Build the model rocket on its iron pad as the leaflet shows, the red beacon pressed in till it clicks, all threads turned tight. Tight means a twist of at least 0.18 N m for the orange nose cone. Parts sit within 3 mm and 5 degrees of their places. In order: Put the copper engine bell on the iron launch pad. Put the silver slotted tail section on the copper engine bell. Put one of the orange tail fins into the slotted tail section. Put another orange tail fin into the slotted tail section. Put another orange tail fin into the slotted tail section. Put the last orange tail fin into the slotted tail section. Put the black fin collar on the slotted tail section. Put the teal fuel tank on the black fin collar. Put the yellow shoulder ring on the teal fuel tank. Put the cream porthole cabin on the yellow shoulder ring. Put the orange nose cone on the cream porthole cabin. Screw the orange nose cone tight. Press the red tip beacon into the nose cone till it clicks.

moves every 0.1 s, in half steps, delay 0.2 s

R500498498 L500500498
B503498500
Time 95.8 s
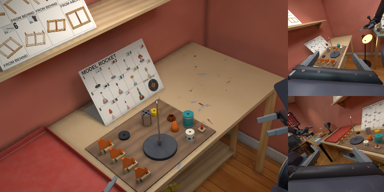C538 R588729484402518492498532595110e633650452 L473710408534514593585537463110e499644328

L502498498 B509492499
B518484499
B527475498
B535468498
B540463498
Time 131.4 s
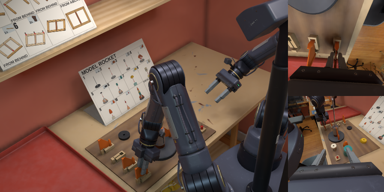C538 R552744553424553463456500590066e628655533 L472779480473593474570500428014e503654465

hold
hold
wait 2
L502470500500504500500
L509446505502510500500
L521448519504530499500
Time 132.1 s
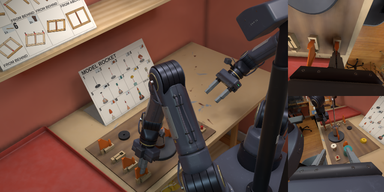C538 R552744553424553463456500590066e628655533 L472778480473593473569499428002e503654466

L534464535504552499500
L541474542504562499500
L541474546506564499500
L543474546506566497500
L545474546505566495500
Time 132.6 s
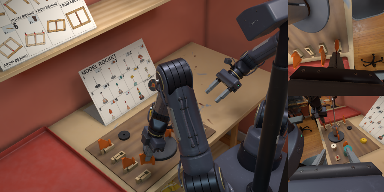C538 R552744553424553463456500590066e628655533 L479767489466594489536502407002e508646455

L545474544503564495500e487490470
L545476544503564495500e482494472
L545476544503564495500
L547474544503564495500
L545476546503564493500
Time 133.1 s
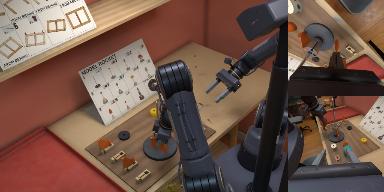C538 R552744553424553463456500590066e628655533 L492760502470595513475505403002e507643447

L538480549501560494500
L515494548501546496500
L496506543502530498500
L492506527502514498500
hold
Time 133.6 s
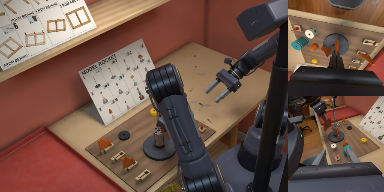C538 R552744553424553463456500590066e628655533 L500756515484595526431508428002e501644445

hold
hold
L499500496
hold
hold
L500502498498500500500
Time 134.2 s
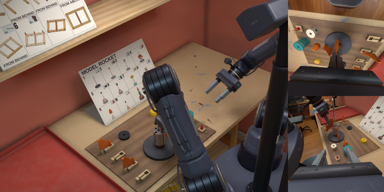C538 R552744553424553463456500590066e628655533 L499757517486595527429509430002e498646447

L500504498
L498506498
L497504496
L495504497
L493506497
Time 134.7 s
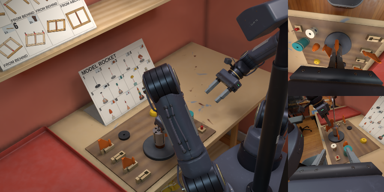C538 R552744553424553463456500590066e628655533 L499758517486595526429508430002e498646448

L491506497
L493508495498498502500
L500506498499500504500
L506502497499500508500
L504502497501500510500
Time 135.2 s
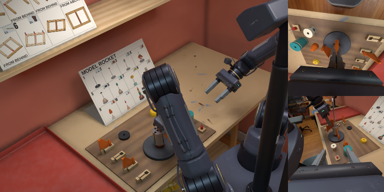C538 R551744553424553463456500590066e628655533 L498759517485596525429507430002e498646449

L502502498501500508500
hold
hold
hold
L501506496501500506500
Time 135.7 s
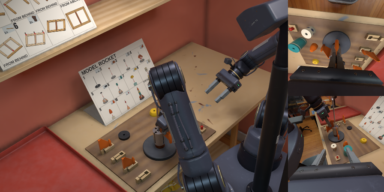C538 R552744553424553463456500590066e628655533 L498760517479594526429503430002e502646451

L503516495499500510500
L503528495499502508500
L500536498
L500542498500500502500
L501544496
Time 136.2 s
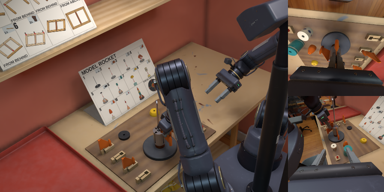C538 R552744553424553463456500590066e628655533 L499765517475593525428499431002e507647455

L501536496
L499524496
L499512496
hold
hold
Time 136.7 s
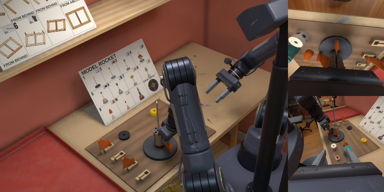C538 R552744553424553463456500590066e628655533 L499774517474593526428499431002e512651464

L499502496500500498515
hold
hold
hold
hold
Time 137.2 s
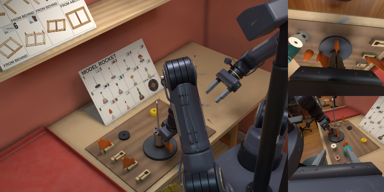C538 R552744553424553463456500590066e628655533 L499774517474593526428500431006e512651464

hold
hold
hold
L509468491
L515436482
L509424468500494500500
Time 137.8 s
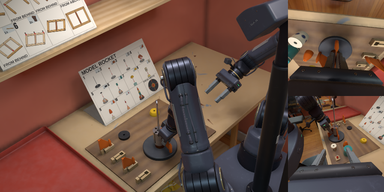C538 R552744553424553463456500590066e628655533 L499774517474593525428499431017e512651464

L494430458500486500500
L464450451500476500500e476478433
L435476443500468500500
L422492441500464500500
L422494439500462500500
